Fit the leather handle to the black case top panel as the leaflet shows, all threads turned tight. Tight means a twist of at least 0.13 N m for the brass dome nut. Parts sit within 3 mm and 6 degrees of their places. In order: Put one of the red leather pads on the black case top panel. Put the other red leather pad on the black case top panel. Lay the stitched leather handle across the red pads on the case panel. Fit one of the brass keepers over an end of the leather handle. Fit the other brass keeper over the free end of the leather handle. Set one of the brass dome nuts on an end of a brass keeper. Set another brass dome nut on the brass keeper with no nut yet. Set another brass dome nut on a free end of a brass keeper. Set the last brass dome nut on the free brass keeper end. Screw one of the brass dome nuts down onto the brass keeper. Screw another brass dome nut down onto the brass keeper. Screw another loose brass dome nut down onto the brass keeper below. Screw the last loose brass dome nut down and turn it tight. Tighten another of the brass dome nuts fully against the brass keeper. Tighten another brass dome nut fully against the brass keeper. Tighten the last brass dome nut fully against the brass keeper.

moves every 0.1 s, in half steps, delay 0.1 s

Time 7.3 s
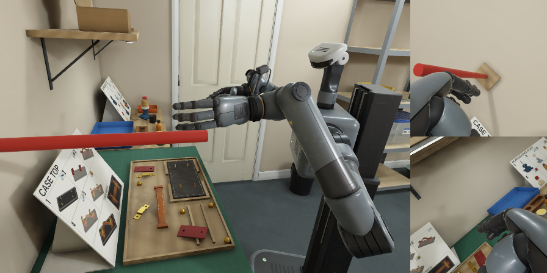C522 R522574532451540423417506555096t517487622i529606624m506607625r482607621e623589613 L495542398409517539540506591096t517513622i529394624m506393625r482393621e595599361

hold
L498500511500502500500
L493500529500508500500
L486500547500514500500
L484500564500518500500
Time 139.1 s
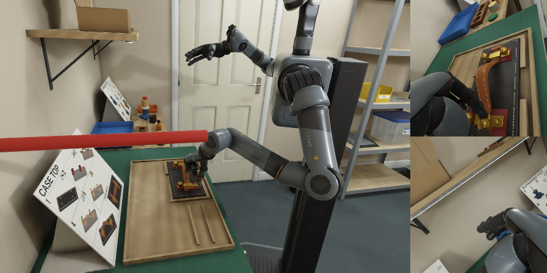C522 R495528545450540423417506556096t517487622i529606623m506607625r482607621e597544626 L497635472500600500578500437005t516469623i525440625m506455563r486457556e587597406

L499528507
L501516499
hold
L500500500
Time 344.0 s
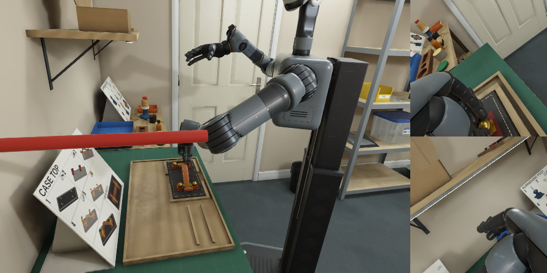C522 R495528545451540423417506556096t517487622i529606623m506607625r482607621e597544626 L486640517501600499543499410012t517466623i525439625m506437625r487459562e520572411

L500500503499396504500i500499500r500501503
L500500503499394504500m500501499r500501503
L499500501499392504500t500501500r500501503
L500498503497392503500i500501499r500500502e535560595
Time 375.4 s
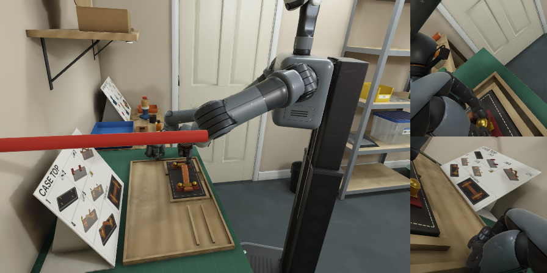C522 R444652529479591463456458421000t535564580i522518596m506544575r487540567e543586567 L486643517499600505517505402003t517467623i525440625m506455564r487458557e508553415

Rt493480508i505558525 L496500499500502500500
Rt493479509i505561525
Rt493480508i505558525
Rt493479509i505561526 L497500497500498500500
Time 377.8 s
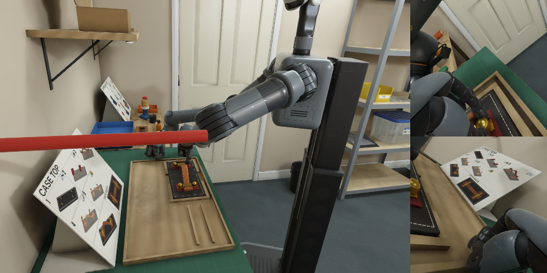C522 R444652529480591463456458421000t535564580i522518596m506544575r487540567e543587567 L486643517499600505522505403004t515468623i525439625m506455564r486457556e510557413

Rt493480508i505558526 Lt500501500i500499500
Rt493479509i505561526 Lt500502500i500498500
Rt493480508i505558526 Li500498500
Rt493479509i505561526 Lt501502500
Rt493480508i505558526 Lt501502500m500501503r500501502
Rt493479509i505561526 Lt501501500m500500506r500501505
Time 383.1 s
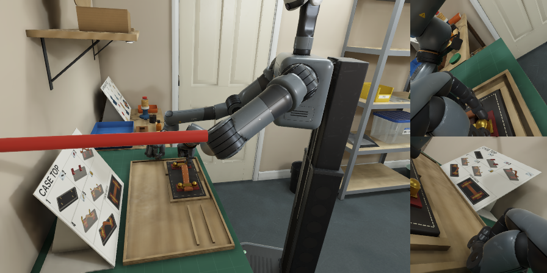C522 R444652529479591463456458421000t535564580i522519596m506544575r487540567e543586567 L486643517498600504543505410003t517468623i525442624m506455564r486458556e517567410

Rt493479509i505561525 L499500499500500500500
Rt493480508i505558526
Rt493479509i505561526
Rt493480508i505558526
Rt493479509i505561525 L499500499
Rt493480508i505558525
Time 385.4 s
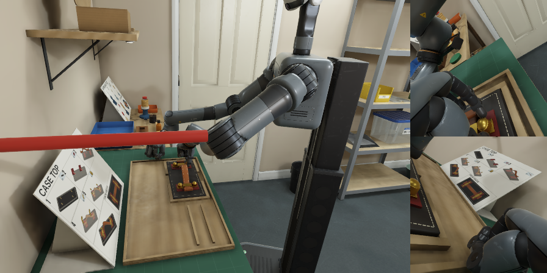C522 R444652529480591463456458421000t535564580i522519597m506544575r487540567e543587567 L485642517498600504543505410009t515471622i525437624m506455564r486458556e517567410

Rt493480508i505558525 Li500501501
Rt493479509i505561525
Rt493480508i505558526 Li500502500
Rt493479509i505561526 L501500501
Rt493480508i505558526 L504498501
Rt493479509i505561525 L503498500501492501500
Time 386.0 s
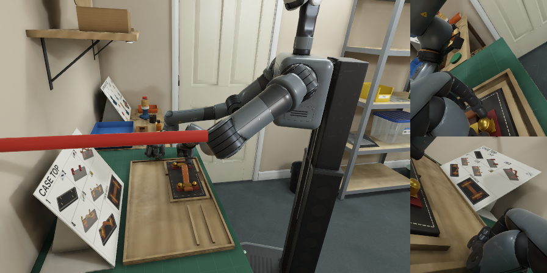C522 R444652529480591463456458421000t535564580i522519597m506544575r487540567e543587567 L486642517498600504543505410009t515471622i525438624m506455564r486458556e517567410

Rt493480508i505558525 L500500500501482501500
Rt493479509i505561525 L500502500500476500500
Rt493480508i505558526 L501502499499476501500
Rt493479509i505561526 L500502500499484501500
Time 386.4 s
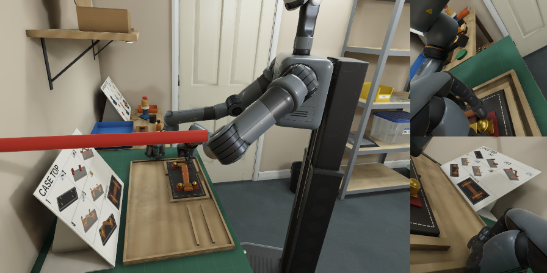C522 R444652529480591463456458421000t535564580i522519596m506544575r487540567e543587567 L486642517497600504555505417008t515471622i525438624m506455564r486458556e521573410

Rt493480508i505559526 L500502500500492500500
Rt493479509i505561525
Rt493480508i505558525
Rt493479509i505561525 Lt502502501i500499500m500501505r500501505
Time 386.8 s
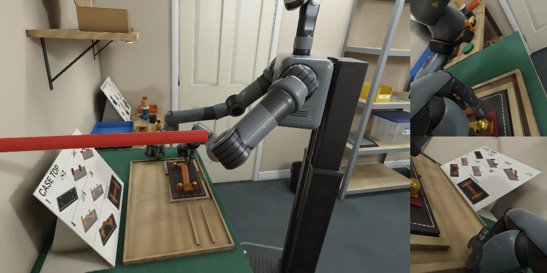C522 R444652529480591463456458421000t535564580i522519596m506544575r487540567e543587567 L486642517497600504560505420008t515471622i525438624m506455564r486458556e522574410

Rt493480508i505558526 Lt502498502i500498501m500501511r500502510
Rt493479509i505561526 L497500500
Rt493480508i505558526 Lt501496500
Rt493479509i505561525 Lt500494500r500500502
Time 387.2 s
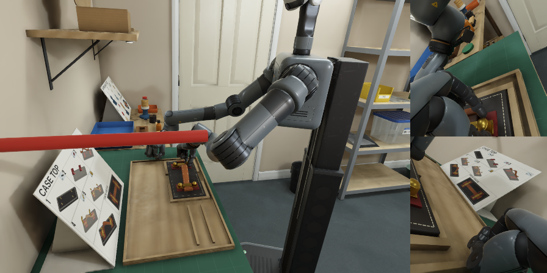C522 R444652529480591463456458421000t535564580i522519597m506544575r487540567e543587567 L486642517497600504560505420008t517470624i525436625m506456574r487460566e522574410

Rt493480508i505558525 Lt501494498i500506498
Rt493479509i505561525 Lt502484495i499515495m500500498r500500498
Rt493480508i505558525 Lt503475490i498524490m500500497r500500497
Rt493479509i505561526 Lt503475490i498523490m500500497r500500497
Rt493480508i505558526 Lt503482494i499515494m500500497r500500497
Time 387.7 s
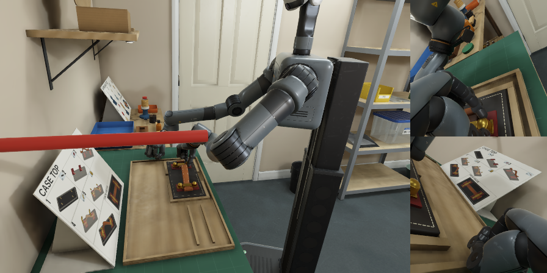C522 R444652529480591463456458421000t535564580i522519596m506544575r487540567e543587567 L486643517497600504560505420003t515467623i525440624m506456572r487460564e522574410

Rt493479509i505561526 Lt504480493i498517493m500500497r500500497
Rt493480508i505558525 Lt505477491i499520491m500500497r500500497
Rt493479509i505561525 Lt505474489i498523489m500500497r500500497
Rt493480508i505558525 Lt506471487i498526487m500500497
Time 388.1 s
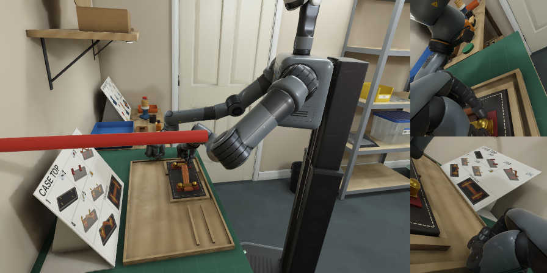C522 R444652529480591463456458421000t535564580i522519596m506544575r487540567e543587567 L486643517497600504560505420003t515467623i525440624m506456569r487460561e522574410

Rt493479509i505561526 Lm500500497r500499497
Rt493480508i505558526 Lm500500497
Rt493479509i505561526 Lt506471488
Rt493480508i505558525 Lm500499498r500499499
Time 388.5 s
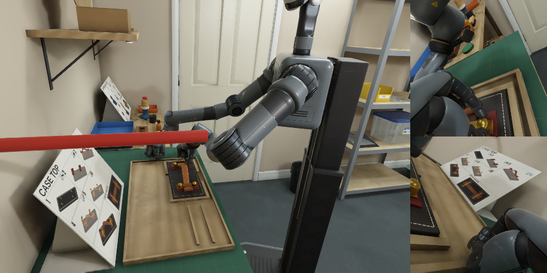C522 R444652529479591463456458421000t535564580i522519597m506544575r487540567e543587567 L486643517497600504560505420003t515467623i525440624m506456564r487459557e522574410

Rt493479509i505561525
Rt493480508i505558525 L499500501500502500500
Rt493479509i505561526 L499500501500512500500
Rt493480508i505558526 L497500500500524500500
Rt493479509i505561525 L496500499500522500500
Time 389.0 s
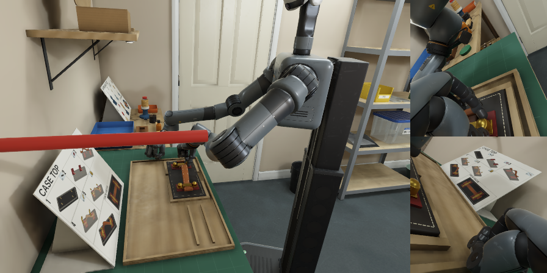C522 R444652529479591463456458421000t535564580i522519597m506544575r487540567e543586567 L486643517497600504552505415002t514467623i525441624m506455563r487458557e521572410

Rt493480508i505558525
Rt493479509i505561525
Rt493480508i505558525 L493498499
Rt493479509i505561525 L499500499500500500500
Rt493480508i505558525
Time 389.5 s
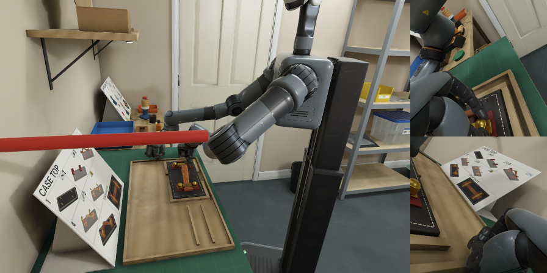C522 R444652529479591463456458421000t535564580i522519597m506544575r487540567e543586567 L487643517498600504548505413002t515467623i525442624m506455563r487458557e520571409

Rt493479509i505561526
Rt493480508i505559526
Rt493479509i505561526
Rt493480508i505558525 L499500499t509472488r500499500
Rt493479509i505561525
Rt493480508i505558525
Rt493479509i505561525
Rt493480508i505558525
Rt493479509i505561525
Rt493480508i505558525
Rt493479509i505561526 L500500500
Rt493480508i505559526 Lt506480493i498518492
Rt493479509i505561526 Lt502494498i500505498
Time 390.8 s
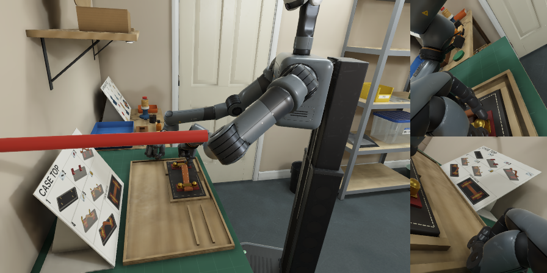C522 R444652529480591463456458421000t535564580i522519597m506544575r487540567e543587567 L487643517497600504549505413002t514466623i525441624m506455563r486457557e520571409

Rt493480508i505558525 Lt500501500i500499500
Rt493479509i505561525 Lt500501500i500499500
Rt493480508i505558525 Lt500502500i500499500
Rt493479509i505561526 Li500498500
Rt493480508i505559526 Lt501502500
Rt493480509i505561526
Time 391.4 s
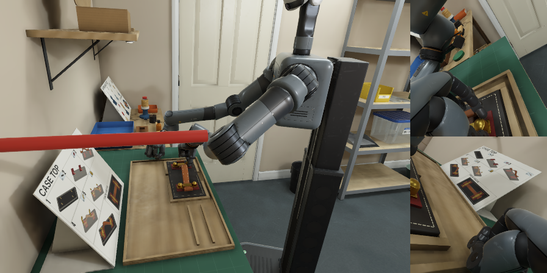C522 R444652529480591463456458421000t535564580i522519597m506544575r487540567e543587567 L487643517498600504548505413007t514470623i525438624m506455563r486457557e520571409

Rt493480508i505558525 Lt501502500m500501503r500501502
Rt493479509i505561525 Lt501502500m500501507r500502506
Rt493480508i505558525 L497500500t502502501i500499501m500502507r500503507
Rt493480509i505561525 L493500499m500500507r500501506
Rt493480508i505558525 L490498499i500499500m500500505r500500504
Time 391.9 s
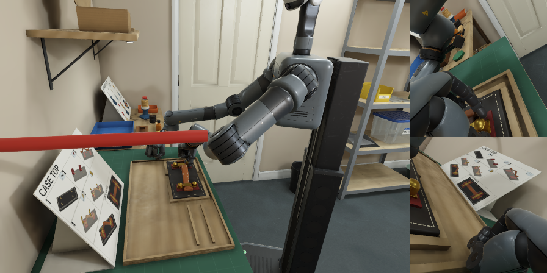C522 R444652529480591463456458421000t535564580i522519597m506544575r487540567e543587567 L487643517498600504548505413009t516472623i525437625m506457570r487460563e520571409

Rt493479509i505561525 Li500499500
Rt493480508i505559526 Lr500500502
Rt493480509i505561526
Rt493480508i505559526
Rt493479509i505561526 L500500500500498500500m500500501
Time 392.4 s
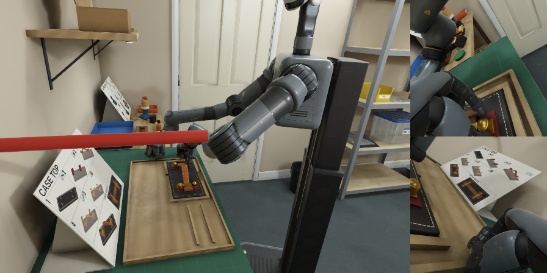C522 R444652529480591463456458421000t535564580i522519597m506544575r487540567e543587567 L486642517498600504548505413010t516472624i525436625m506457574r487459567e519570409

Rt493480508i505558525 L500500500500486500500
Rt493480509i505561525 L500500500500474500500
Rt493480508i505558525 L500502500500470500500
Rt493480509i505561526 L500502500499472501500
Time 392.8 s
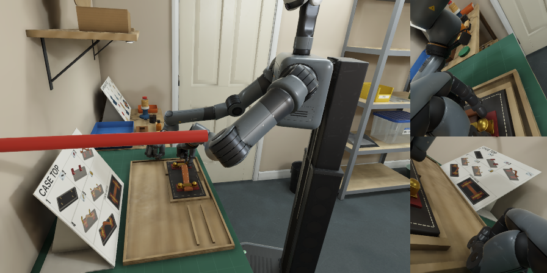C522 R444652529480591463456458421000t535564580i522519596m506544575r487540567e543587567 L486642517497600504560505420010t516472624i525436625m506457575r487459567e523576410

Rt493480508i505559526 L500502500499484501500
Rt493480509i505561526
Rt493480508i505558525
Rt493480509i505561525
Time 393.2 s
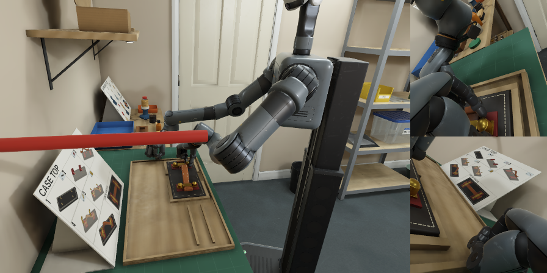C522 R444652529480591463456458421000t535564580i522519597m506544575r487540567e543587567 L486643517496600503567505426010t516472624i525436625m506457575r487459567e525578411

Rt493480508i505558525 Lt501495500i500503500
Rt493480509i505561526 Lt500494500i499505500
Rt493480508i505559526 Lt500494500i499505500
Rt493480509i505561525 Lt500500499i499506500
Rt493480508i505558525 L499500499t501491497i499508497m500500499r500500499
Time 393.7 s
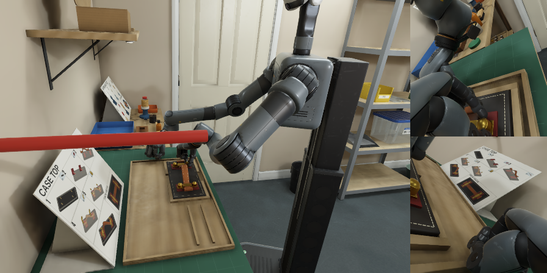C522 R444652529479591463456458421000t535564580i522519597m506544575r487540567e543587567 L486642517496600503567505426006t516469624i525439626m506457575r487459567e525578411

Rt493480509i505561525 Lt503479493i499518492m500500497r500500497
Rt493480508i505559525 Lt503475492i498521490
Rt493480509i505561526 Lt502485496i499513495m500500497r500500497
Rt493480508i505559525 Lm500500497r500500497
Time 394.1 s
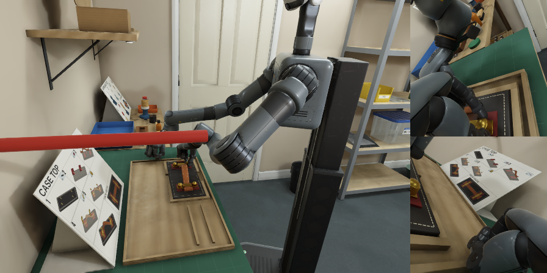C522 R444652529479591463456458421000t535564580i522519597m506544575r487540567e543587567 L486643517496600503567505426003t515468623i525440625m506457572r487459564e525578411

Rt493480509i505561525 Lt504486496m500500497r500500497
Rt493480508i505558525 Lt504485495i499514494m500500497r500500497
Rt493480509i505561526 Lt504484495i499515494m500500497r500500497
Rt493480508i505559526 Lt503483495m500500497
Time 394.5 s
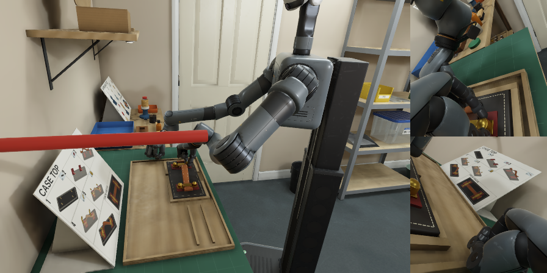C522 R444652529480591463456458421000t535564580i522519596m506544575r487540567e543587567 L486643517496600503567505426003t516468624i525440625m506456568r487459560e525578410

Rt493480509i505561526 Li499516494m500500497r500499498
Rt493480508i505558525 Lt503483494m500500497r500499498
Rt493480509i505561525 Lt504482494i499517493m500499498
Rt493480508i505558525 Lt504480493i498519492r500499499
Rt493480509i505561525 Lt504478492i498522490m500499499
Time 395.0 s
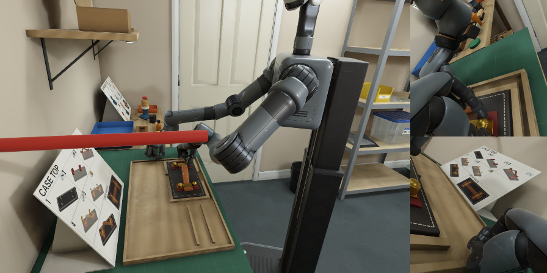C522 R444652529480591463456458421000t535564580i522519597m506544575r487540567e543587567 L486643517496600503567505426003t515467623i525440624m506455564r486458557e525578410

Rt493480508i505558525 Lt505475490i498524488
Rt493480509i505561525 Lt506471487i498528485
Rt493480508i505559525 Lt507470487i498528485
Rt493480509i505561525
Rt493480508i505559525
Rt493480509i505561526
Rt493480508i505559526
Rt493480509i505561526
Rt493480508i505558525
Rt493480509i505561525
Rt493480508i505558525 L497500500500504500500
Rt493480509i505561525 L497498500500516500500
Rt493480508i505558525 L496498499501524499500
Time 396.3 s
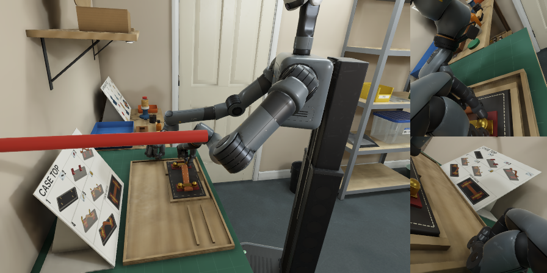C522 R444652529479591463456458421000t535564580i522519597m506544575r487540567e543586567 L486643517496600503563505423003t515467623i525440624m506455564r486458557e524576410

Rt493480509i505561525 L496500499501518499500
Rt493480508i505559525
Rt493480509i505561525
Rt493480508i505559525
Rt493480509i505561526 L499500499500504500500
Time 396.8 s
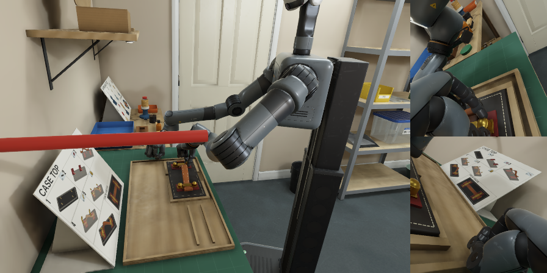C522 R444652529479591463456458421000t535564580i522519596m506544575r487540567e543586567 L486643517497600504557505418003t517467623i525440624m506455564r486458557e522574410

Rt493480508i505559526 L499500499500516500500
Rt493480509i505561526 L497500500500526500500
Rt493480508i505558525 L497500500500518500500
Rt493480509i505561525
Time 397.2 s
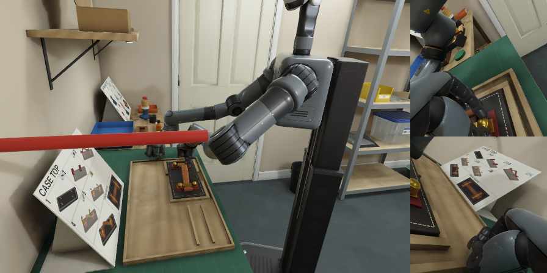C522 R444652529480591463456458421000t535564580i522519597m506544575r487540567e543587567 L486643517497600504547505412004t518468624i525440624m506455564r486458557e519570410

Rt493480508i505558525
Rt493480509i505561525
Rt493480508i505558525 L499500499500504500500
Rt493480509i505561525 L496500499500518500500
Rt493480508i505558525 L494500497500526500500
